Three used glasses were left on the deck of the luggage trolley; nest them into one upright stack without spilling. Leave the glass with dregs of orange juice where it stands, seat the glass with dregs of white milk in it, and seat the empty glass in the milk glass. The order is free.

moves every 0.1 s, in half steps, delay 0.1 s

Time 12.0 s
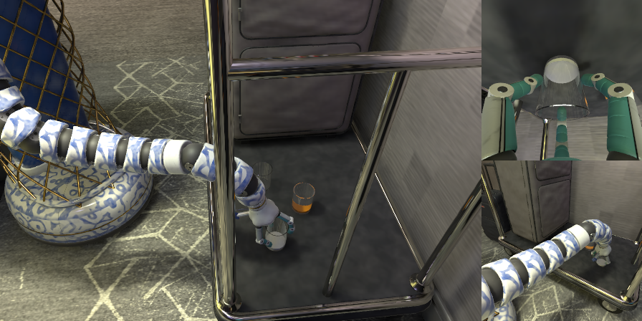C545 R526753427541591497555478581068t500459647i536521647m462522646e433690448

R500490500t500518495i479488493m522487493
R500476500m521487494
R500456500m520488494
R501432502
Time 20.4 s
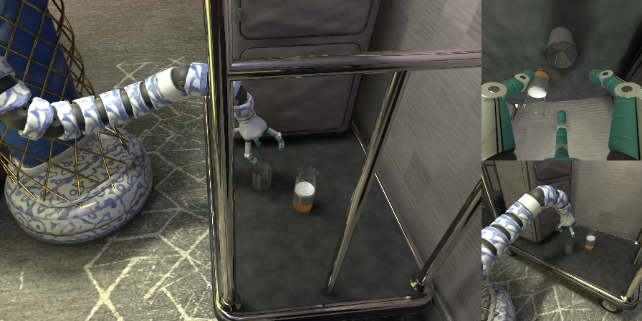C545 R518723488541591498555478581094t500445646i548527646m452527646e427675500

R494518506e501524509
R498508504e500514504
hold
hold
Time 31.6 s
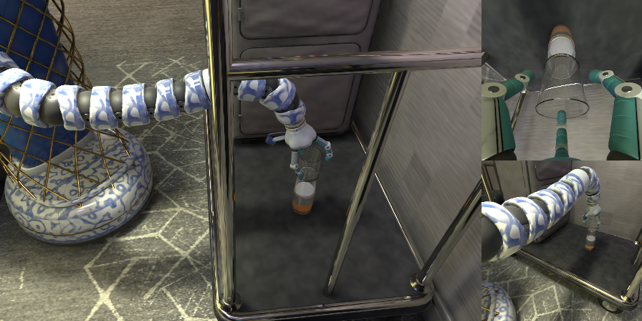C545 R551709463538593497556480581094t500445646i548528646m452527646e458647460

R498422501
R489408502
R472400503501500497500
R454404504
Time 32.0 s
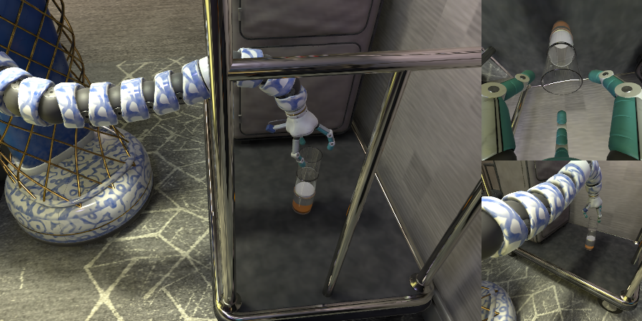C545 R550696463538593497556480581094t500445646i548528646m452527646e458641460

R441418507500500496500
R439438506e455506522
R445456505e457494509
R458472504500500500500e465486495
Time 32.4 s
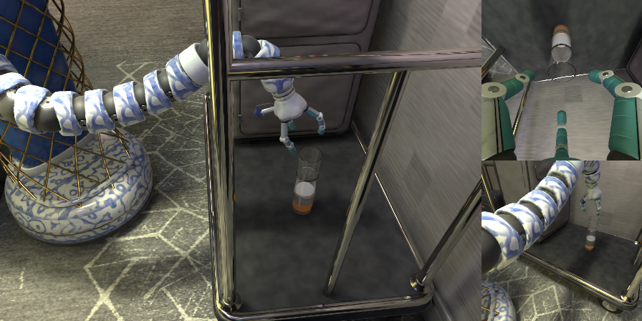C545 R540682464540591497555478581094t500445646i548528646m452527646e450641463

R473484502500500500500e478486490
R485492502
hold
R497498502
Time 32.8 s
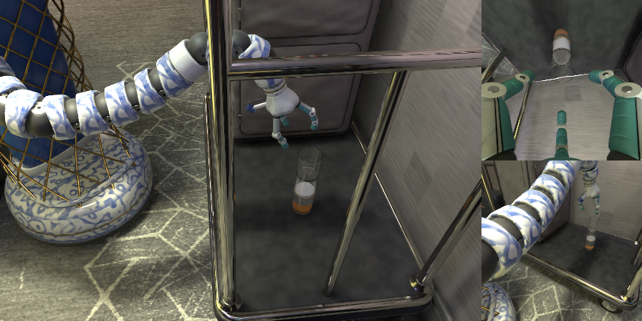C545 R536680464541591497555478581094t500445646i548528646m452527646e446639462

hold
hold
R498498501
hold
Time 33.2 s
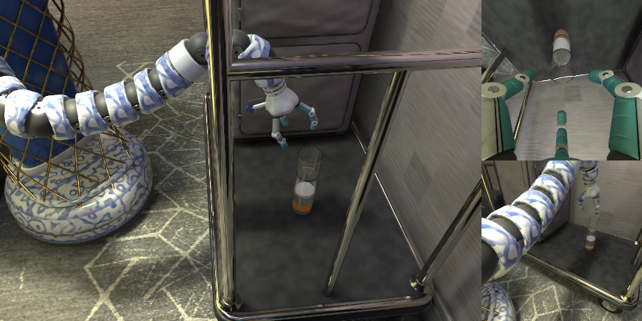C545 R536680464540591497555478581094t500445646i548528646m452527646e446639462

hold
hold
hold
hold
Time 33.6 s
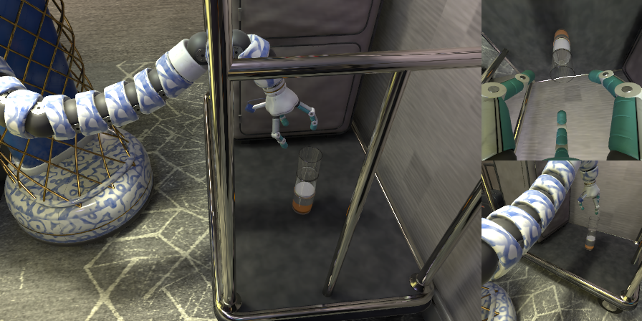C545 R536680464540591497555478581094t500445646i548528646m452527646e446639462

hold
hold
hold
hold
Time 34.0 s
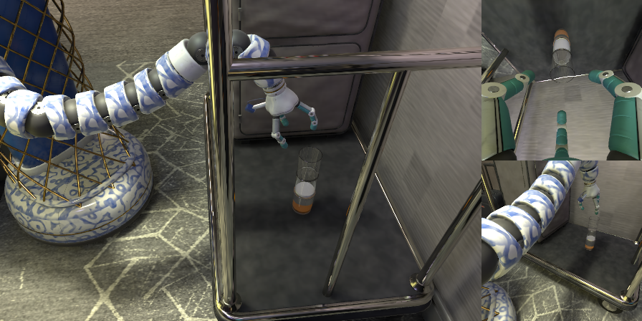C545 R536680464540591497555478581094t500445646i548528646m452527646e446639462

hold
hold
hold
hold
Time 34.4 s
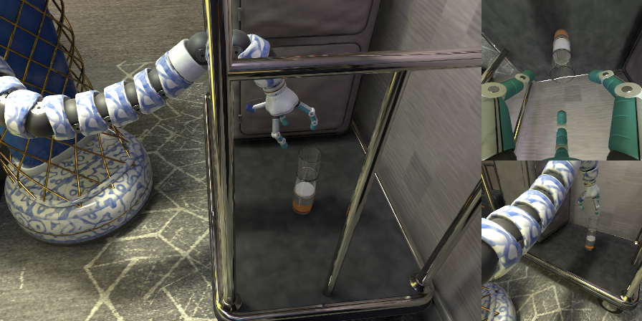C545 R536680464540591497555478581094t500445646i548528646m452527646e446639462

done
